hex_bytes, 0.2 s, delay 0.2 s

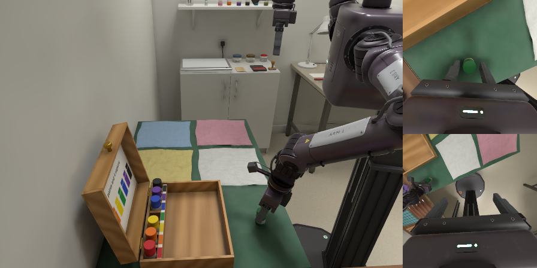R 254 214 955, 0 100 0, 25 0 97, 110. L 190 635 622, -23 96 12, 47 0 88, 47. Base. Camera 681, 0 50 87, 100 -1 0

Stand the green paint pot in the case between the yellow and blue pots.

8008008008008008000008038037FC7F97FD7FEA01800800800
